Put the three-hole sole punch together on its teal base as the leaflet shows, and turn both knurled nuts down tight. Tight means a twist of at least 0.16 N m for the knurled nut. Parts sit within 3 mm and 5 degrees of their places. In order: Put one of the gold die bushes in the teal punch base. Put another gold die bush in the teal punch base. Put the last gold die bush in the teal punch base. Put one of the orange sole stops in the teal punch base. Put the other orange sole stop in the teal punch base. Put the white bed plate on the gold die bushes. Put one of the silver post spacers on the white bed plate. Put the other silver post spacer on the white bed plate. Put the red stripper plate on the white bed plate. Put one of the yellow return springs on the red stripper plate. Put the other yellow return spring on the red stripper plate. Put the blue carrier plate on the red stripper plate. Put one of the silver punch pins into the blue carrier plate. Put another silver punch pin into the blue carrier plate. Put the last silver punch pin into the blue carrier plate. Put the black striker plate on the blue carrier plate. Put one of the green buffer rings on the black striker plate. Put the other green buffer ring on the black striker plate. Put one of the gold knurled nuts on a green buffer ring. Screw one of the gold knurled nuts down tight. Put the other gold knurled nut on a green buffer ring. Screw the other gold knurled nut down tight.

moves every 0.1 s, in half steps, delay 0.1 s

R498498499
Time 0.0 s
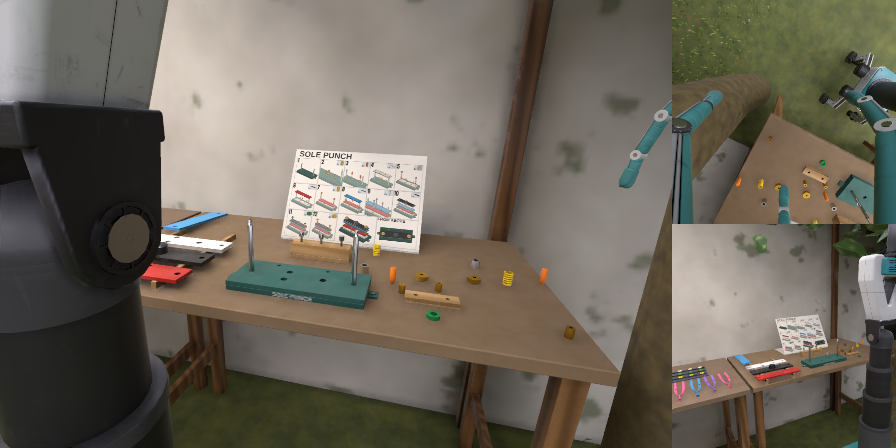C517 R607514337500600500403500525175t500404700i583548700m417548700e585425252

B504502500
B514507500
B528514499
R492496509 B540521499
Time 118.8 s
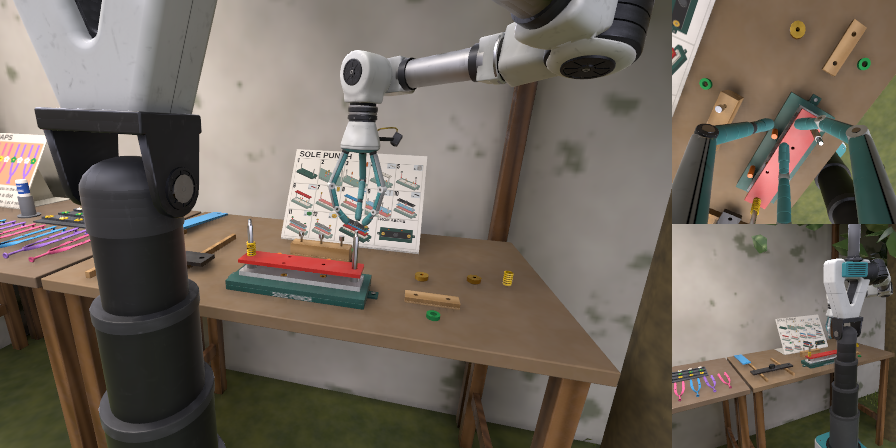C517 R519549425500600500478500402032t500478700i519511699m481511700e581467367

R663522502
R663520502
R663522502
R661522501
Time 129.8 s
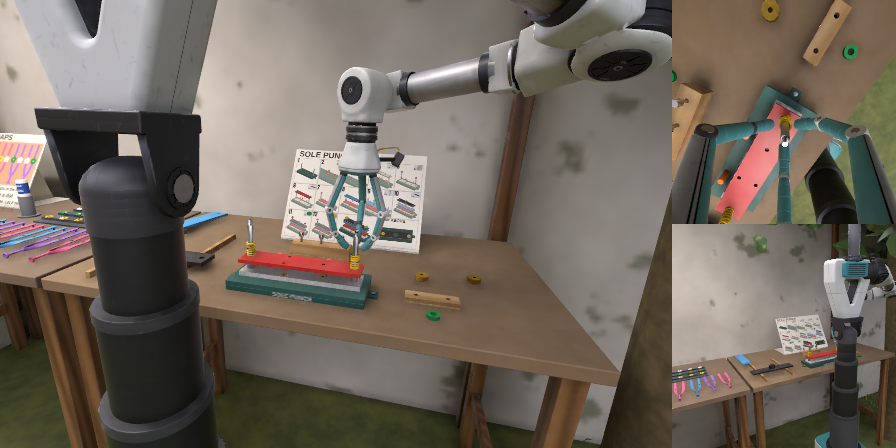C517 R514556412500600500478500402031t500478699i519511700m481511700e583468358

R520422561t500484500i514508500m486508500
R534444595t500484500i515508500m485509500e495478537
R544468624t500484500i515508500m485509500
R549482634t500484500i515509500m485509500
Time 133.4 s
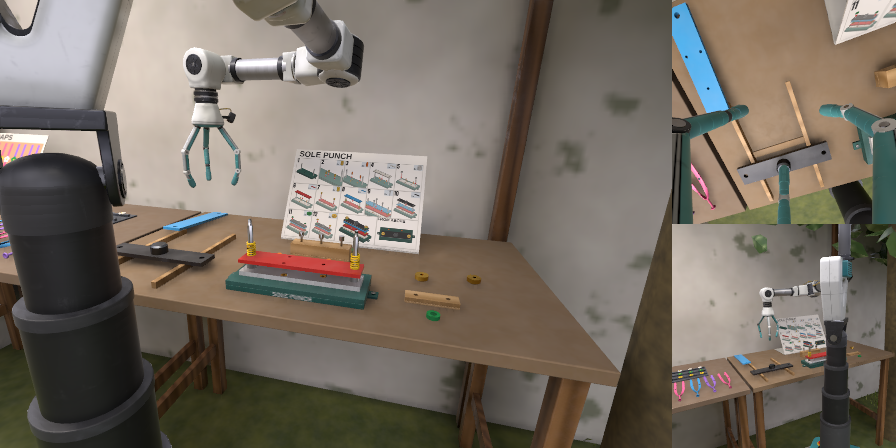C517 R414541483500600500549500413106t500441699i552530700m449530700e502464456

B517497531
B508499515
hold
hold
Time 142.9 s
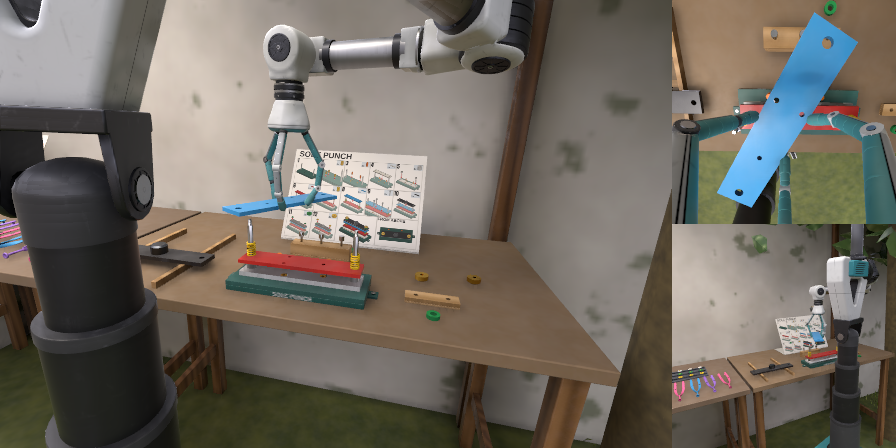C517 R482540421500600500572500431070t500456699i532521699m465522699e564462391

B495498481
hold
hold
hold
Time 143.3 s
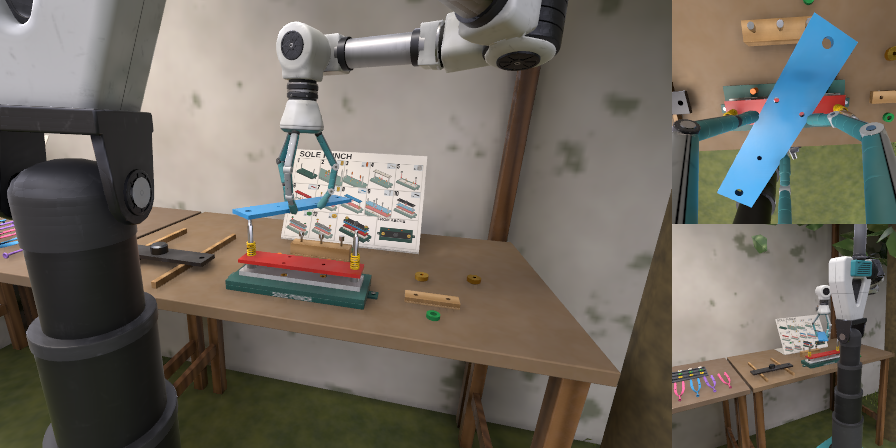C517 R485540419500600500570500428070t500456699i532521699m465522699e566462385

hold
Rm499490499
hold
hold
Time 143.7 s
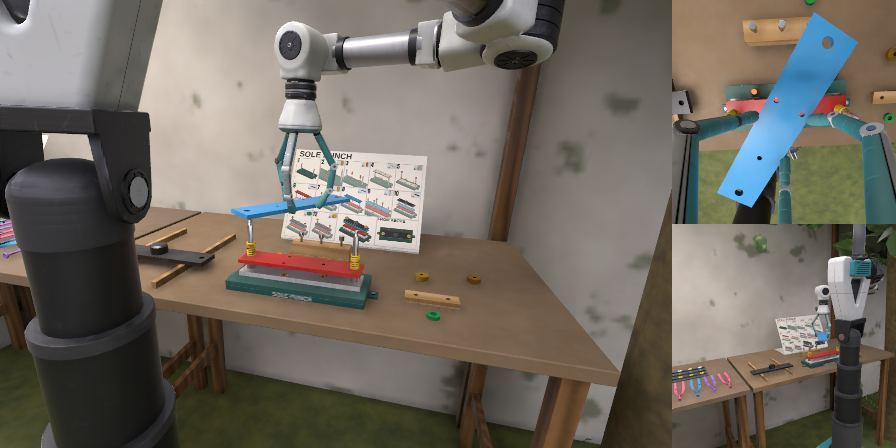C517 R485540419500600500570500428070t500456699i532521699m465522699e566462385

hold
R498496499500494500500
R500496500500486500500
R500496500500470500500
R500496500500456500500
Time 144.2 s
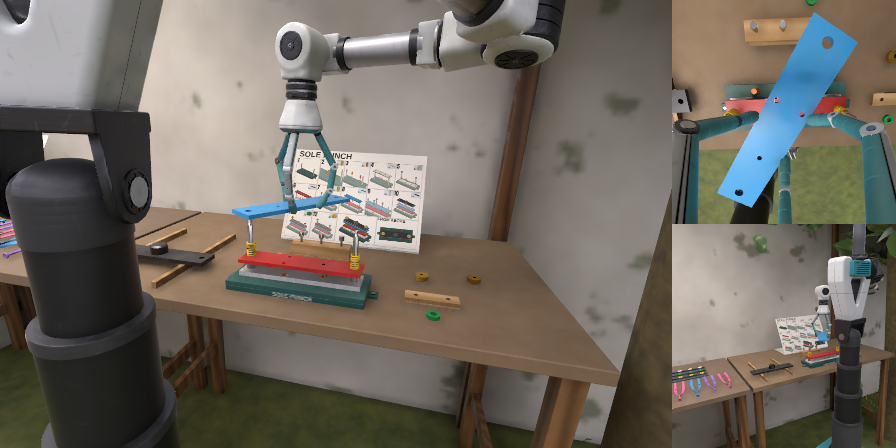C517 R485540419500600500572500430070t500456699i532521699m465522699e566462385

R500496500502440501500
R500496500502428501500
R502496501502420501500
R500498500500416500500
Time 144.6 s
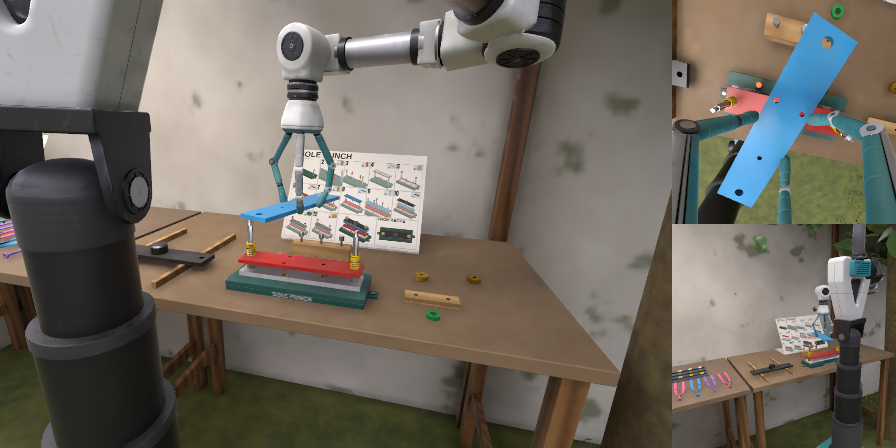C517 R486540419499600500590500455070t500456699i532521699m465522699e567462384

R500498500500416500500
R498500499500416500500
R500500500502416501500
R500500500502416501500e505488492
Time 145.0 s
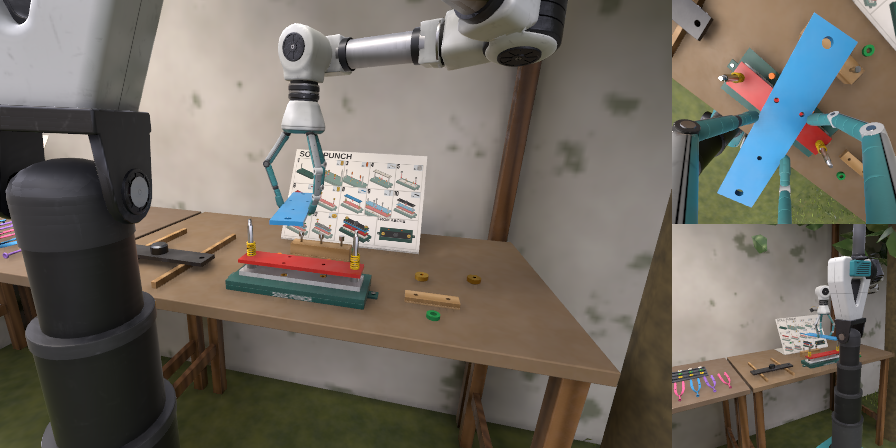C517 R486541420499600500600501502070t500456699i532521699m465522699e567461384

R500498500502416501500
R498498499502416501500
R498500499502416501500
R498500499500416500500
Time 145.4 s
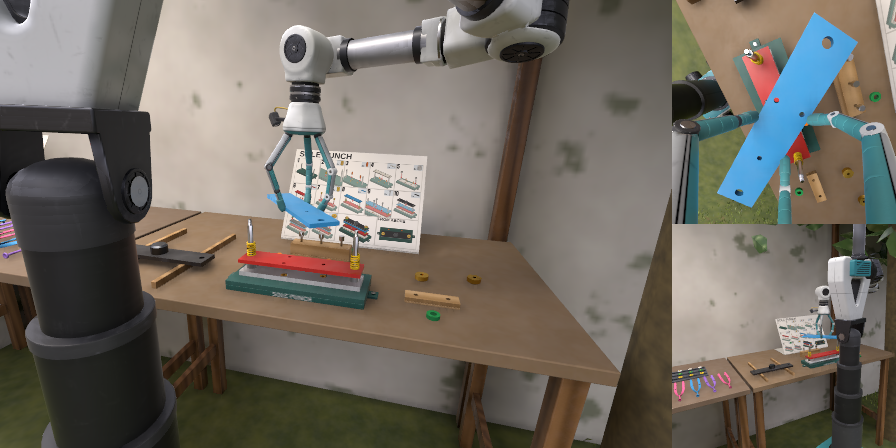C517 R486541420499600500587501549070t500456699i532521699m465522699e567460384

R498500499501416498500
R497500498501418498500
R497500498502426501500
R497500498502436501500
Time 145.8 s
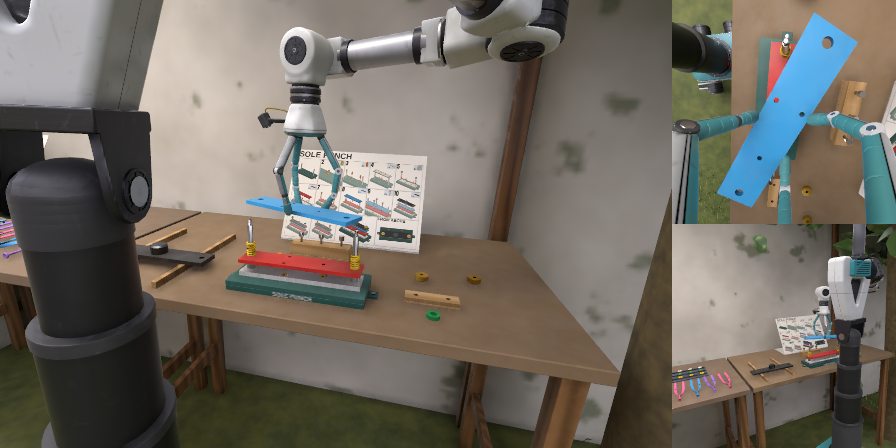C517 R487542420499600500554500584070t500456699i532521699m465522699e567460384

R498500499500454500500
R498502499500468500500
R498508499e503494495
R498514496500492500500
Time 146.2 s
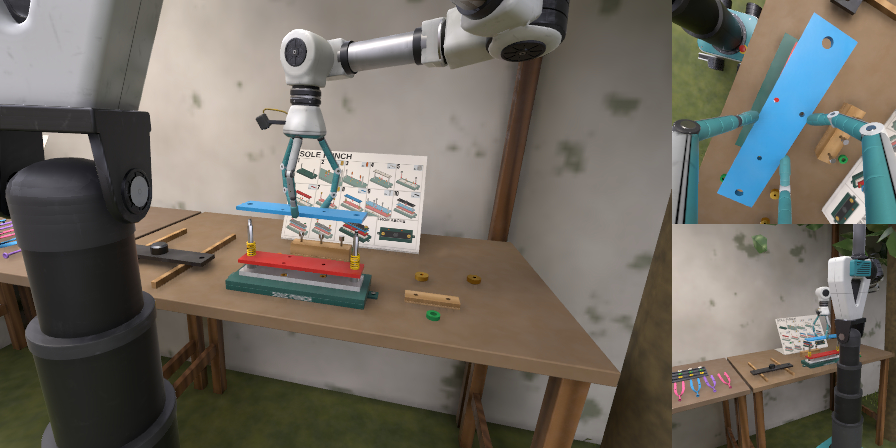C517 R486543420499600500526500597070t500456699i532521699m465522699e567460384

R499512497
hold
hold
R497496498
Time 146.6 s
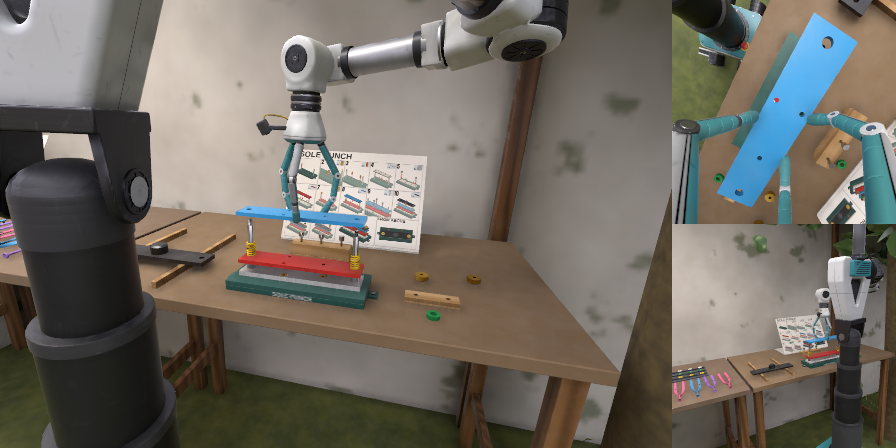C517 R487545420499600500522500597070t500456699i532521699m465522699e567460384

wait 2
R497498498
R497502498
R497506498
R497510498
R497510498
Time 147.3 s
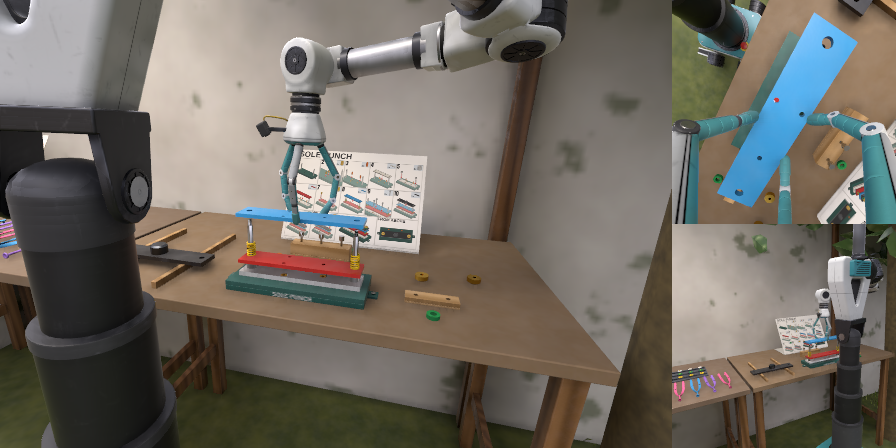C517 R486546420499600500523500597070t500456699i532521699m465522699e567460385

R497510498
R497510498
R498510496
R499512497
